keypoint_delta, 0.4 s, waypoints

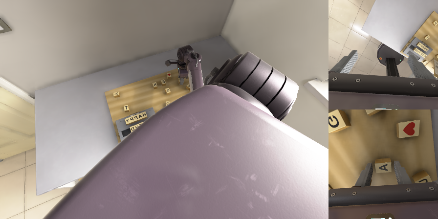R 107 720 570, 0 100 0, -10 0 99, 46. L -500 217 102, 0 100 0, 64 0 77, 110. Base. Head -50 64. Camera 759, 0 90 44, 100 0 0

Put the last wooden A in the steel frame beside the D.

R500504500499500500499500500 L500500499500500501500500501 B500500500 E501500
